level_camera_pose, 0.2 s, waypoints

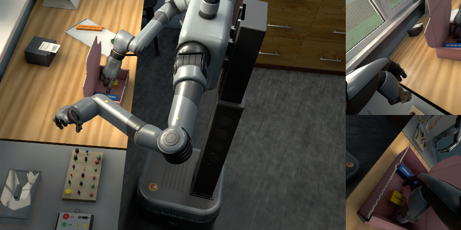R -146 1306 1348, -22 95 24, -28 17 -95, 52, tips 17 4 124, 29 100 123, 6 44 74, -13 40 66. L -251 1212 996, 5 100 7, 81 1 -59, 39, tips 16 -19 124, 26 -74 125, 6 -74 125, -15 -75 121. Base. Camera 2095, 8 74 67, 99 -11 0
R463826587478595524472517405052t500500500i500500500m500500500r500500500 L437803499505600507581501441039t500500500i500500500m500500500r500500500 B500500500

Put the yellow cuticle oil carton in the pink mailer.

R463821586478594524472518406055t499496499i500497501m500500499r500500499 L437803499505600507581500441039
